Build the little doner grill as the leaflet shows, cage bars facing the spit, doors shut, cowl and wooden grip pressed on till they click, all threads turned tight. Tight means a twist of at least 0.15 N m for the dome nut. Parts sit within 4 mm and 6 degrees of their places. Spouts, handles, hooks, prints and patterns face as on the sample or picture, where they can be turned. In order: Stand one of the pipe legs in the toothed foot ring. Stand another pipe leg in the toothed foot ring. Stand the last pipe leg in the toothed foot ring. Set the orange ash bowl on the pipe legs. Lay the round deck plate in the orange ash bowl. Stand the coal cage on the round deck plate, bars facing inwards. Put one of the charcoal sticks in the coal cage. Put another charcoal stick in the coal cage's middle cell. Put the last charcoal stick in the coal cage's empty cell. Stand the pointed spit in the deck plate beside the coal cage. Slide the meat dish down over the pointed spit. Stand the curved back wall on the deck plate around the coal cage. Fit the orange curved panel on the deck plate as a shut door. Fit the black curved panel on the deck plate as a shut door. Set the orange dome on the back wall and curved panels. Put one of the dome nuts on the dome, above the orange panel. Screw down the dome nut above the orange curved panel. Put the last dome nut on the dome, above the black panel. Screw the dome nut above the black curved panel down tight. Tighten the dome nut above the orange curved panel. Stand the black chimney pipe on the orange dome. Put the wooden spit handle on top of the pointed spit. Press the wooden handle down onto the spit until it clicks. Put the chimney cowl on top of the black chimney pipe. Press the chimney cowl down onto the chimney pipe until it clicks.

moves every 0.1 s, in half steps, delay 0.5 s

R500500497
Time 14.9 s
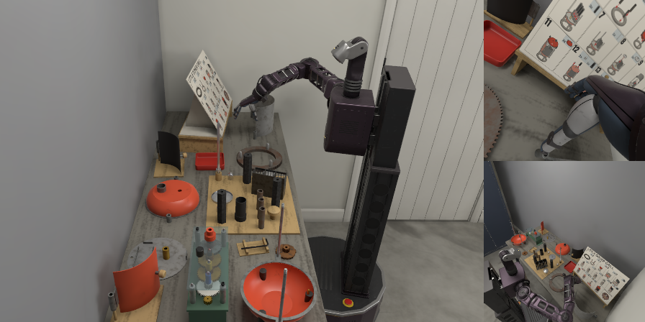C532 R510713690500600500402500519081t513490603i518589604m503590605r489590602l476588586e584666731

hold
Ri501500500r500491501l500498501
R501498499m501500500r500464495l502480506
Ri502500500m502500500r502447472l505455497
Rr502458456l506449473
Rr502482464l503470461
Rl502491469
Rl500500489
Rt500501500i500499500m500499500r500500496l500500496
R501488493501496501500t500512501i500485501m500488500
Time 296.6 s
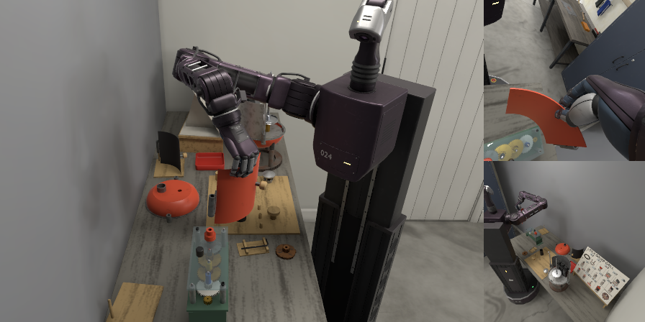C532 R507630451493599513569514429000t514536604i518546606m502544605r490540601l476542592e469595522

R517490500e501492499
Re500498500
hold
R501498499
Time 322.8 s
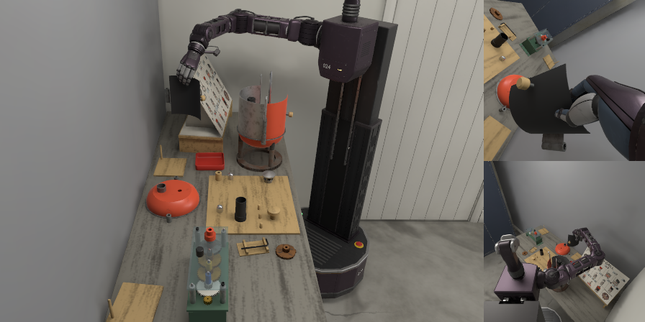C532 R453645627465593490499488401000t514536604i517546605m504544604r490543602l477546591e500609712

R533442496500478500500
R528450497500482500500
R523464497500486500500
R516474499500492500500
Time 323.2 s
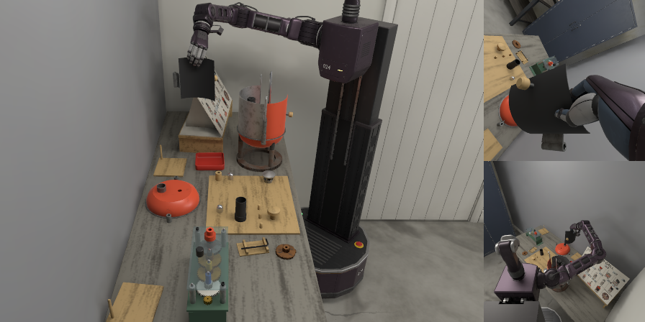C532 R463626626469593482524489404000t514536604i517546605m504544604r490543602l477546591e500604712

R508484500500496500500
hold
R506496500
Rt499531482
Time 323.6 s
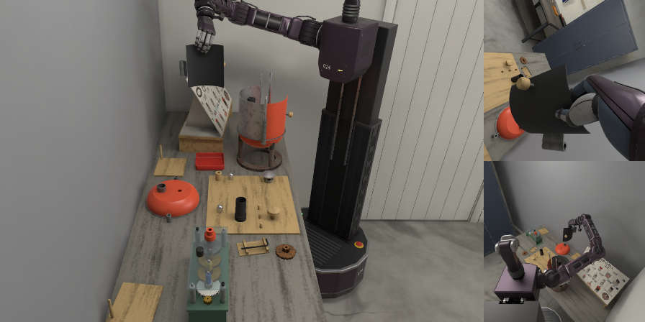C532 R469614625472593477539489409000t513536604i517546605m504544604r490543602l477546591e500600709

hold
R504496501
hold
R504498501
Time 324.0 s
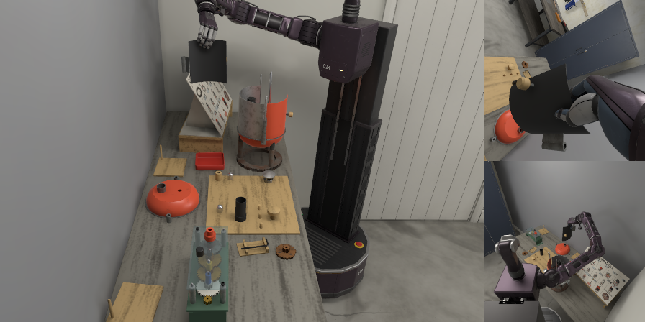C532 R471611625473593476543489410000t513536604i517546605m504544604r490543602l477546591e500599708

hold
hold
hold
B500501498
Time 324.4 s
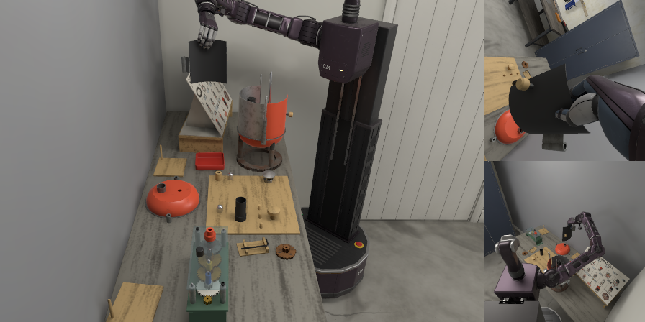C532 R471611625474593476543489410000t513536604i517546605m504544604r490543602l477546591e500599708

B499506491
B499512482
B498519472
B498526462
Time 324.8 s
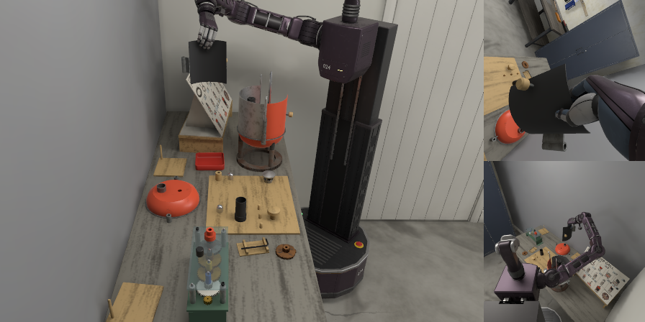C532 R471612625474593476543489410000t513536604i517546605m504544604r490543602l477546591e500599708

B497532453
Rt499531482 B497537444
R506496500i499477487 B497542437
B497546432
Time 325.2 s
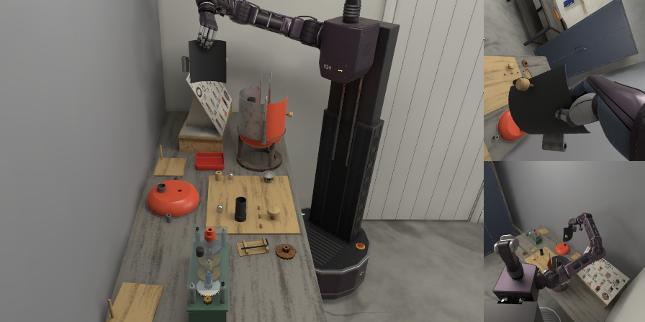C532 R471612629473593476540489409000t513536604i517546605m504544604r490543602l477546591e503599709

B497550426
B497552422
B497555418
B497557416
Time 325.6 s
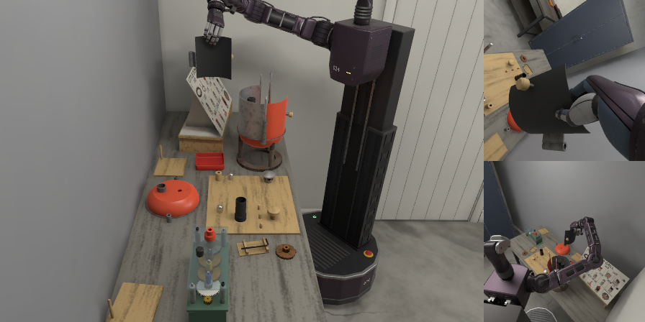C532 R477612641470593481526489404000t513536604i517546605m504544604r490543602l477546591e518599716

B497557415
B497556416
B497554418
B498553421
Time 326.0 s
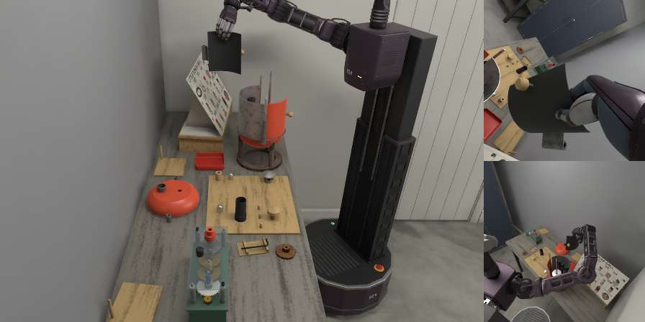C532 R488612658466593488505489401000t513536604i517546605m504544604r489543602l477546591e543599722

B498551424
B497547430
Rt498531481i498478488 B497543436
B497539442
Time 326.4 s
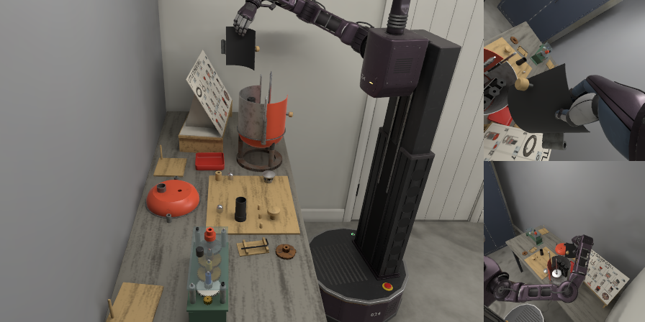C532 R506611674464593496481489403000t513536604i517546605m504544604r489543602l477546591e574599723

B497533450
B497527459
B498521468
B499515478
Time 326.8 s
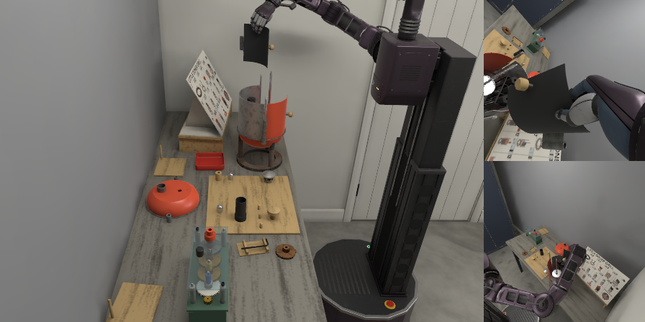C532 R523611684464593504461489409000t513536604i517546605m504544604r489543602l477546591e601599717

B499508488
hold
hold
hold
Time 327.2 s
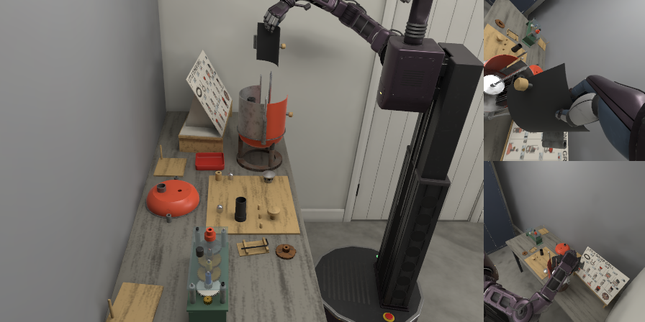C532 R535611689465593509448489415000t513535604i518546605m504544604r489543602l477546591e619599710

hold
hold
hold
hold
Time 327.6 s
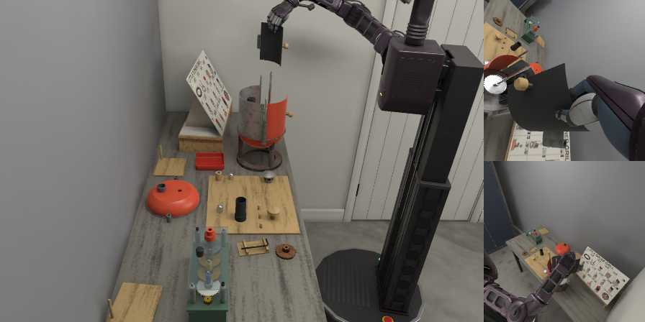C532 R537612690465593510446489417000t513535604i518546605m504544604r489543602l477546591e623599707

hold
R507500487500498500500t498531482r501495498l501499500
R511504472501494501500
R515506456501488501500
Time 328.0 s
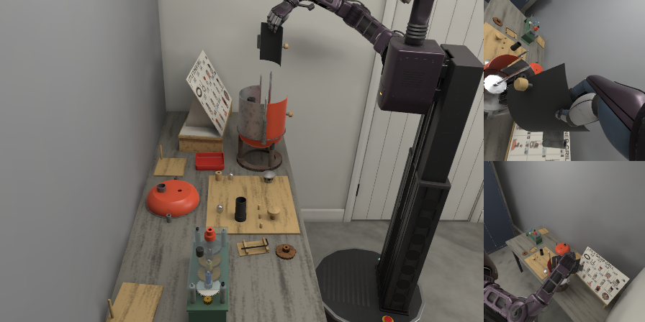C532 R537612689465593510446489417000t513535604i518546605m504544604r489543602l477546591e623599707

R520510446500484500500
R524518439500482497500t502532482i497480489
R524528436500480497500
R521536442499480499500t503532481
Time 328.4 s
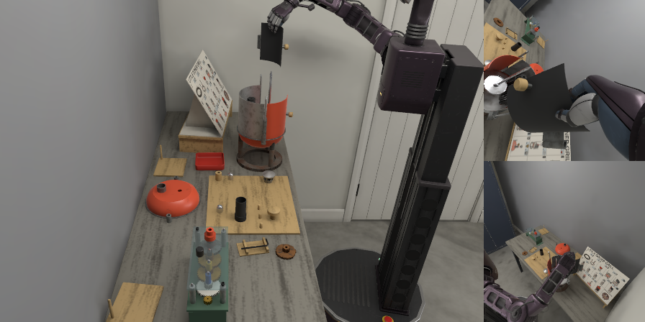C532 R538612688465593510446489416000t511535604i518546605m504544604r490543603l477546591e623599707

R517544455500482500500
R511546475500486500500
R507544487500488500500t505532482i497481490r501494497l500499500
R504534496
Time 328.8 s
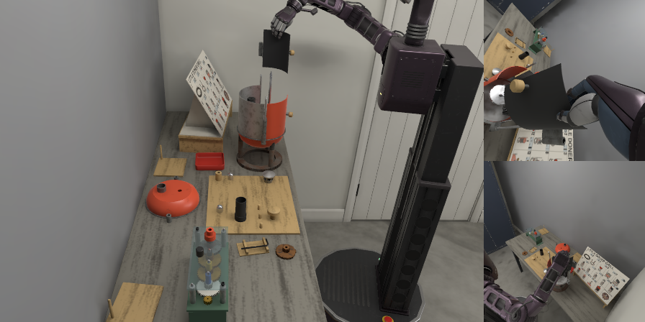C532 R541616678465593507456490411000t509535604i519545605m504544604r490544603l478546591e625601708

R503524497
R503510497
Ri498480489m500492496l499498499
hold
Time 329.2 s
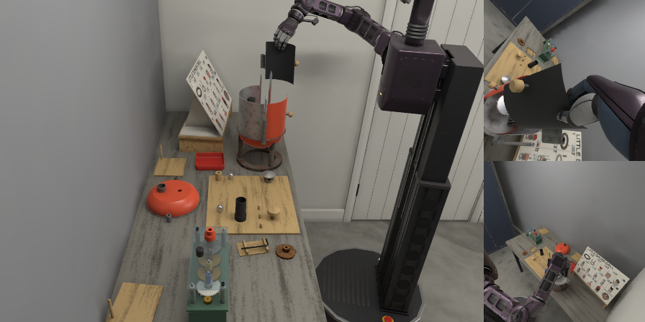C532 R544625671465594503466490406000t509534604i519544605m504544604r490544603l478546591e625604709

Rt506532482
hold
hold
R501496496500502500500
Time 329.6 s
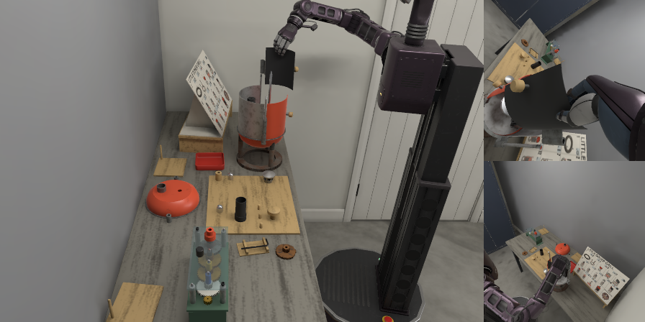C532 R544630670465594502468490406000t510534604i518545605m504544604r490544603l477546591e626607709

R500496497503504500500
R500496497503504500500t507532481i498479488l501499500
R501496496501504501500e503492500
R501496496501506501500
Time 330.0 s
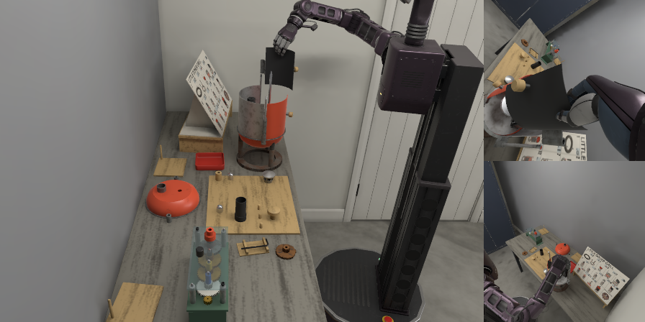C532 R544630670465594502468490406000t510534604i517545605m503544605r490544603l476544591e626607709

R501496496501506501500
R500496497501506501500
R500496497501504501500i498480489l500499500
R500496497501504501500
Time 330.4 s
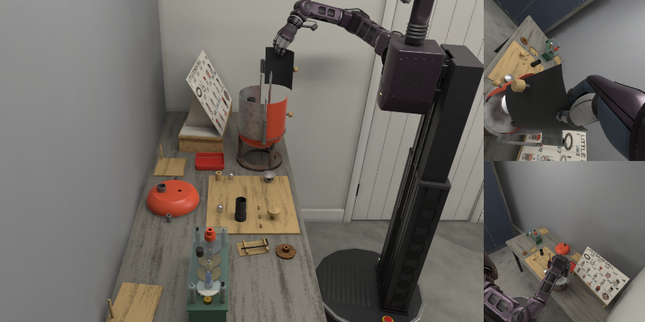C532 R544630671465594504466491406000t510535604i518545605m503544605r490544603l477544591e626607709

R500496497501504501500
R501496496501506501500t508532482i498479488l500498500
R501496496
R503496497501502501500
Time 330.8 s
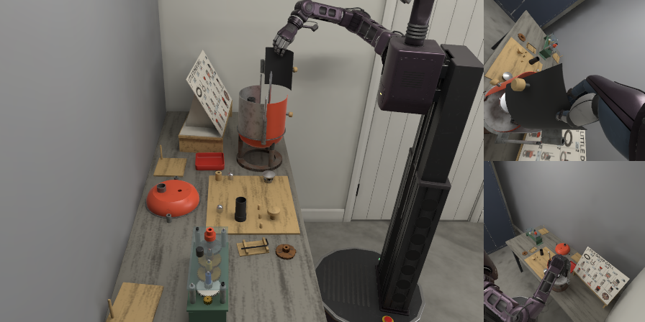C532 R543630671464593506462491408000t510535604i518545605m503544605r490544603l477544591e626606709

hold
hold
Rt507532481i497480489r500496498l501498499
R501496496
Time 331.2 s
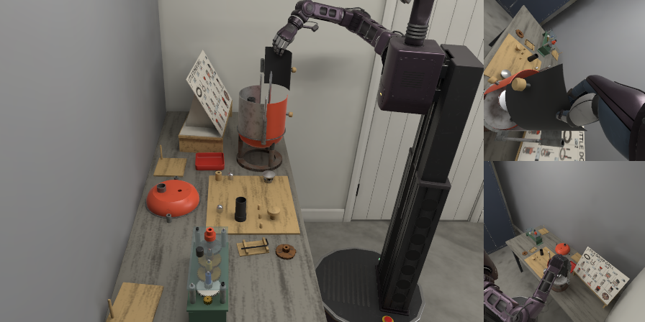C532 R543630671464593508459492409000t511535604i518545605m503544605r490543603l477544591e627605709

hold
hold
R503496497501500501500
R503498497
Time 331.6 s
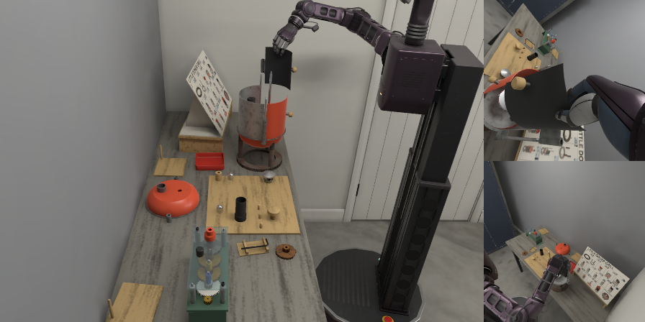C532 R543630671464593509459492409000t512534604i519545605m503544605r490543603l477543591e627605709

R503498497503498503500
R503498497501498504500
R501498496501498504500
R501498496501498504500
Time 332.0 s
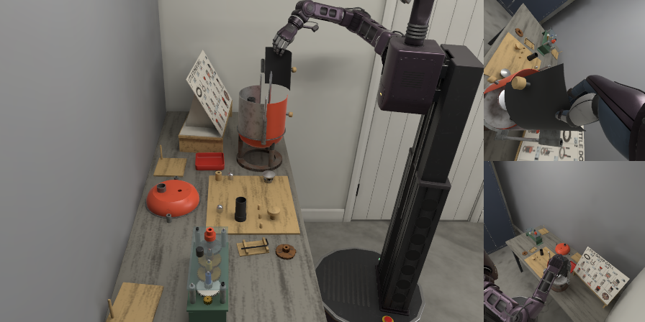C532 R543630671464593509459492409000t512535604i519545605m503544605r489543602l477542591e627605709

hold
hold
hold
R503498497500498500500
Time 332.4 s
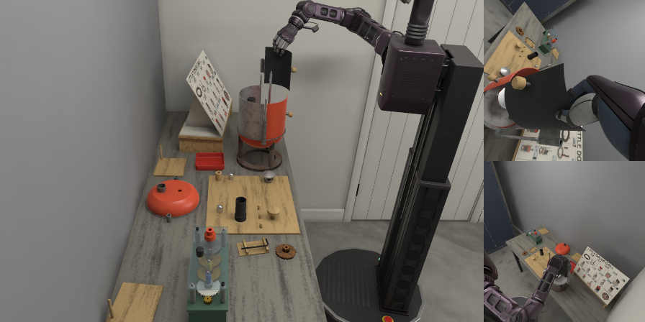C532 R543630671462592509460493409000t512535604i519545605m503544605r489543602l477542591e627606709

R503500497
R503504497499496501500
R501506499
R501508499
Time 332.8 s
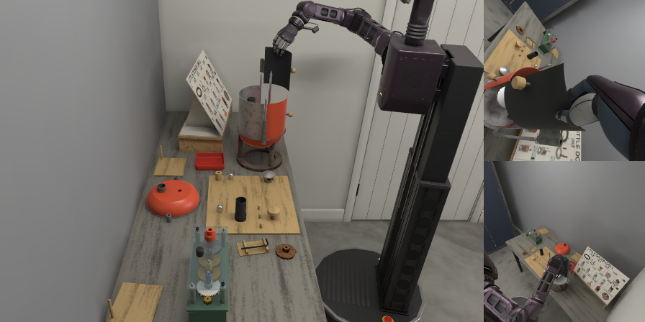C532 R543630671460591510461493408000t512535604i519545605m503544605r489543602l477542591e627606709

R503508497
R504508496
R504506496
R504508496
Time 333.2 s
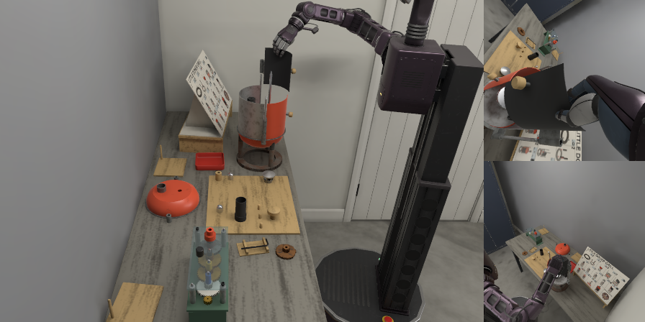C532 R543631671460591508463492407000t512535604i519545605m503544605r489543602l477542591e628606710

R504508496t508532482i497479488
R504508496
R503508497
R501508496
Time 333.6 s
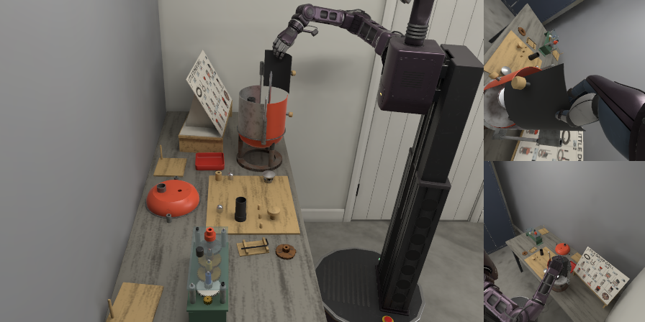C532 R543633671460591508463492407000t512535604i519545605m503544605r489543602l477541591e628607710

R501508496
R501508496
R501508499
R501508499
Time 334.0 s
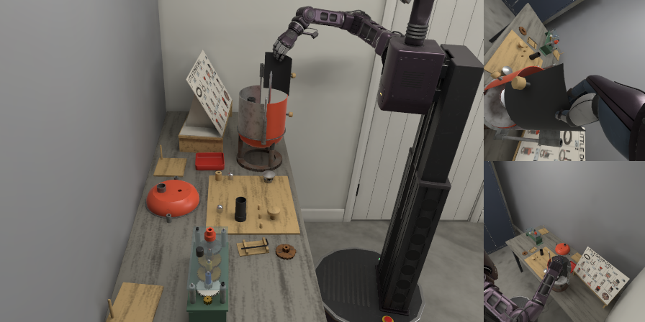C532 R543636671459591508463492407000t512534604i518545605m503544605r489543602l477541591e629608710

R501508499
R501508496
R501508496
R501504496
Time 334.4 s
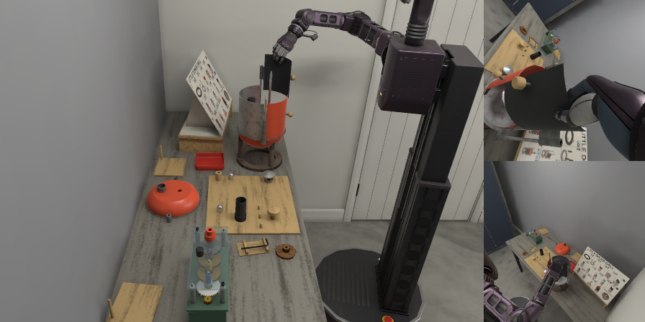C532 R543638671460591508463492407000t512534604i518545605m503544605r489543602l477541591e629609710

hold
R503498497
hold
hold
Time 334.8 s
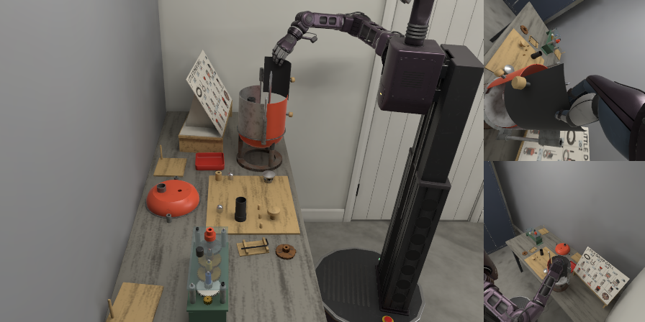C532 R543640671460591508463492407000t512534604i518545605m503544605r489543602l477541591e629610710

R503508497
R503520497501500501500
R503528497
R501530499
R500534497
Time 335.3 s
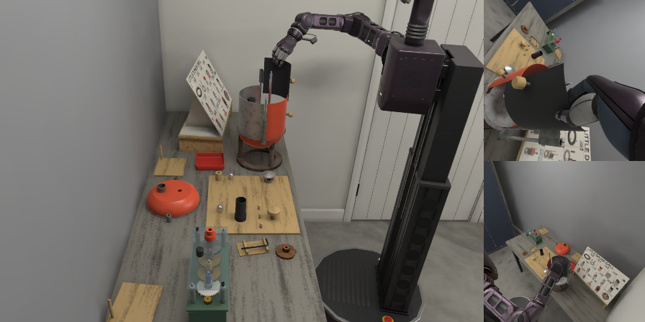C532 R543641671460591508463492407000t512534604i518545605m503544605r489543602l477541591e629610710

R501540496e503508500
R503546497e503506500
R501548499
R501548499
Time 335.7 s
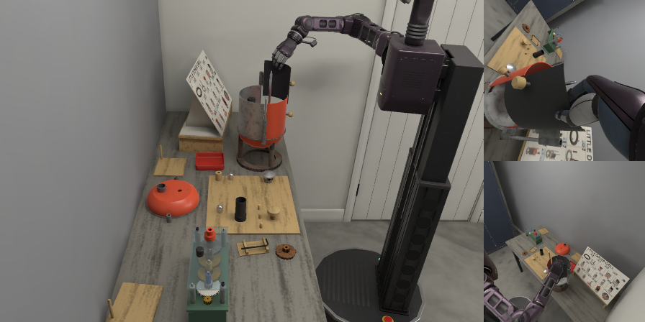C532 R543645671459591509463492407000t512534604i518545605m503544605r489543602l477541591e629611710

R503548497
R501548496
R501544496
R503536497
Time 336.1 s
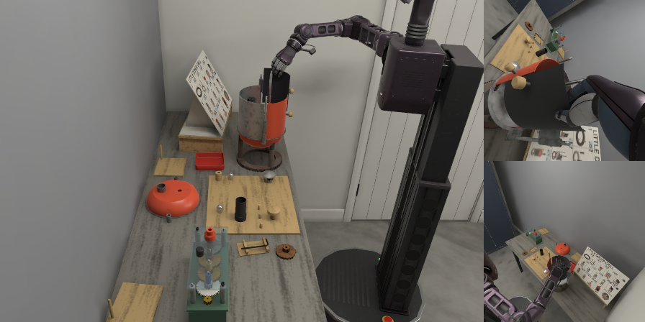C532 R543654671459591509463492407000t512534604i518545605m503544605r489543602l477541591e629613710

R504526496
R503516494
R501510493501502501500
R501504493501506501500
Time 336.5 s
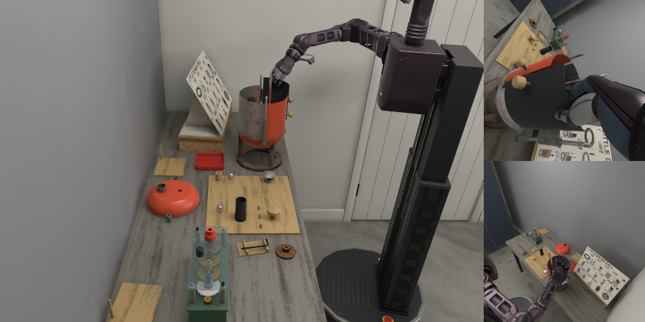C532 R543664671459591509463492407000t512534604i518545605m503544605r489543602l477541591e629616710

R500500492500510500500
R499496490499510501500
R497496492499508501500
hold
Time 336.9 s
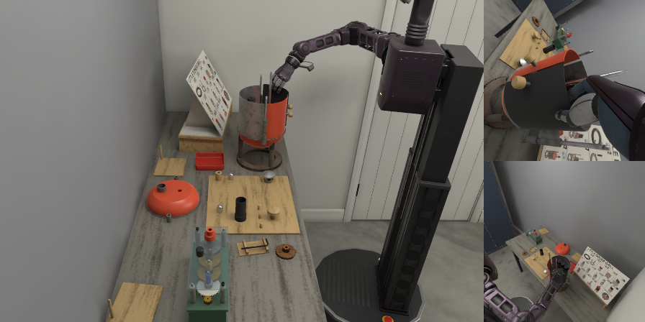C532 R543671671459591509463492407000t512534604i518545605m503544605r489543602l477541590e628619710

hold
hold
R503498497t505525488i498483491m501494497r501497499l500501501
Rt502509497i499494498m500498499r500499500l500501500
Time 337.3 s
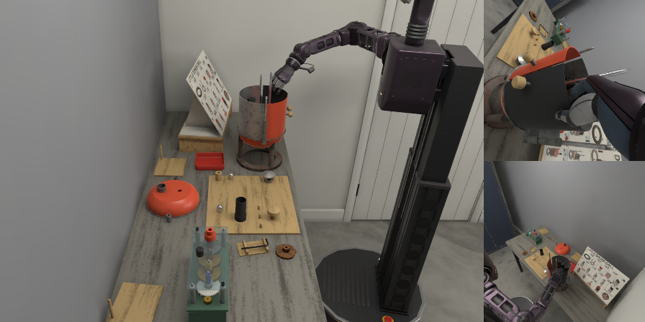C532 R542672670459591511458492409000t512534604i518545605m503544605r489543602l477541590e628618710

Rt500499500i500501500m500501500r500501500
Rt500497500i501503500m500503500r500503500l500503500
Rt500496500i501505500m500505500r500505500l499505500
R501498499t501488499i500512499m500512500r500513500l499513501
Rt501490500i499510500m500510501
Rt500494500i499505500m500506500l499509501
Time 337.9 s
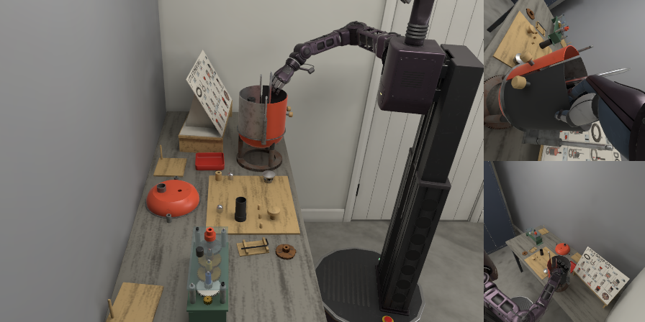C532 R542672670459591511457492410000t512534605i518545605m503544605r489543603l477542591e628618710

Rl501506500
hold
hold
hold
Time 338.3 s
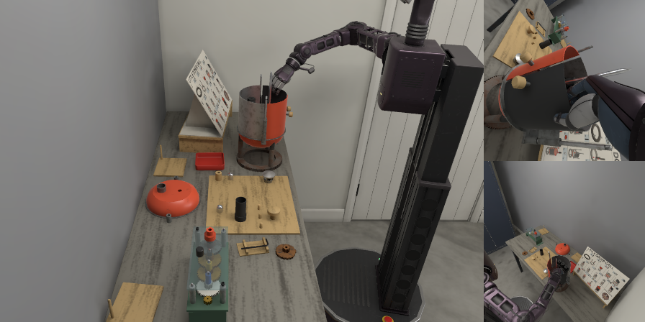C532 R542671670459591511457492410010t512528605i519552605m503550605r489550603l476548591e628618710

hold
hold
R500500497
hold
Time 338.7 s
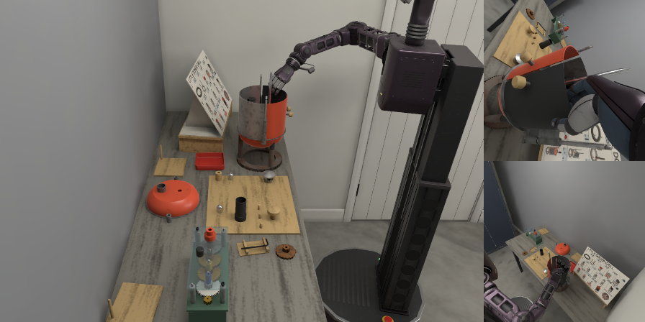C532 R542671670459591511457492410022t512522605i518557605m503556605r489557603l477558592e628618710

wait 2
R500490497
R500478497
R503464497
R503456497
R500454497
R500462497
R500478497
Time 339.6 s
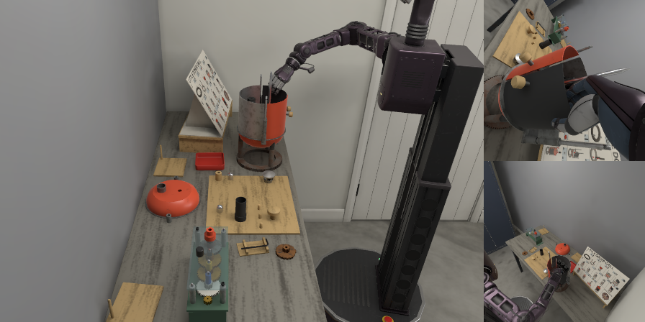C532 R542670670459591511457492410022t512522605i518557605m503556605r489557603l477559592e628618710

hold
hold
hold
Rt500499500i500502501
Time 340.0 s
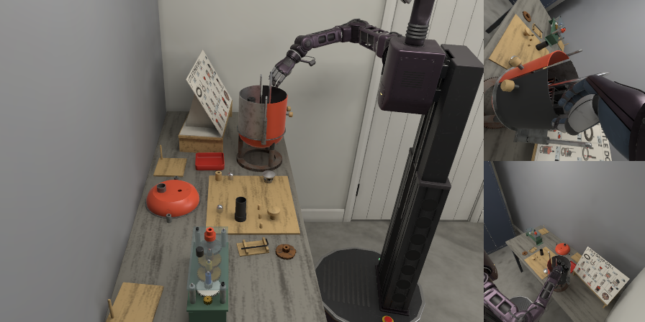C532 R542662670459591511457492410022t512522605i518557605m503556605r489557603l477559592e629616710

Rt500493501i500509502m500506501r501496498l500499500
Rt500481501i501521501m501516502r501484487l502489496
Rt500473499i502526499m502526501r502476469l506476483
Rt500475497i502520497m502526499r502483462l506476468
Ri501512497r501494469l504488468
Rr500499487l500499479
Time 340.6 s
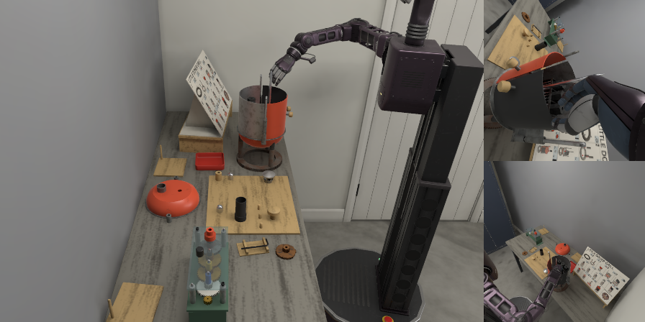C532 R542661670459591511457492410024t512521605i518558606m503557605r489557603l477559592e629615710

Rr500500497l500501490
Rm500501500r500500498l500500496
Rr500500498l500499498
R500496497500502500500t500515502i500486501m500490500r500501498
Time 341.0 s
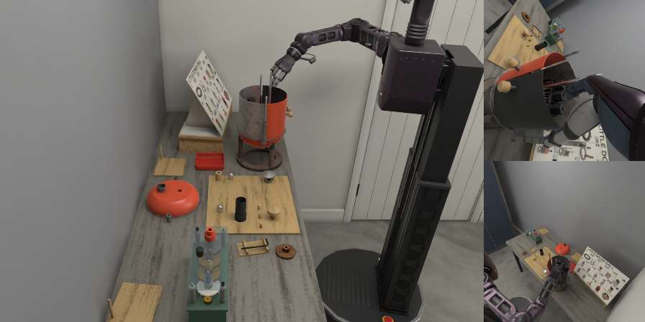C532 R542661670459591511457492410079t512493604i520585605m505585606r492533566l483533566e629615710

R497490497500506497500t500517502i500484502m500488500l500500499
R493480496500510492500i500487501m500488500
R482472496497516486500t500504500i500495500m500495500
R469468497497522483500t500502500m500495500e462474487
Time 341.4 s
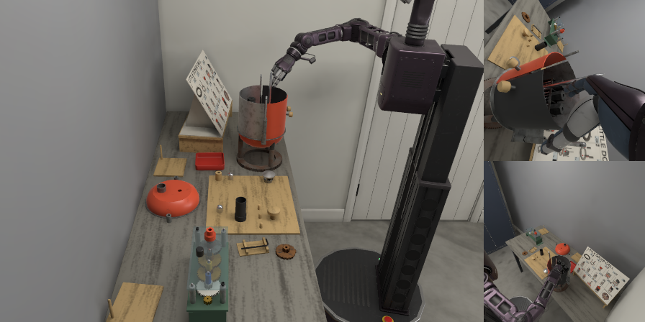C532 R542661670459591511457492410081t512489603i520589604m505589605r492533557l482533551e629615710

R455464497497526480500t501507500i500498500r500500499e448472482
R446462497496526479500t500501500i501500500e438470475
R439464496493526479500i500501500e432476469
R438466497491528480500i500501500e433474465
